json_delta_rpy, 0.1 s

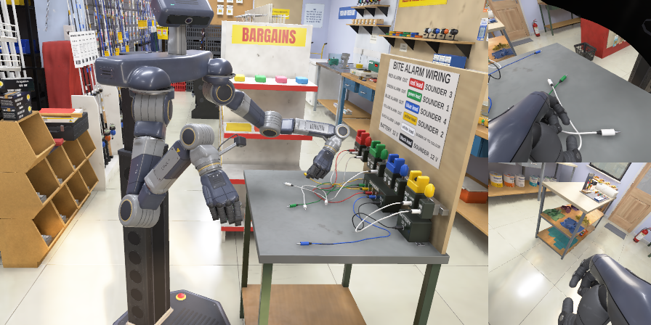R 423 -343 184, 19 18 -97, 70 -71 0, 8, tips 17 30 106, 18 63 108, 7 44 74, -10 40 66, -21 39 60. L 417 396 55, -50 -6 -87, -19 98 4, 9, tips 17 -30 106, 18 -64 108, 6 -44 74, -10 -41 66, -21 -39 59. Base. Camera 792 -1163 661, -37 87 -33, 91 41 5

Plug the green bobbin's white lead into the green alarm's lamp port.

{"left": {"position": {"x": -7.3, "y": -3.4, "z": -1.6}, "rotation": {"roll": -0.4, "pitch": 0.0, "yaw": -4.2}}}
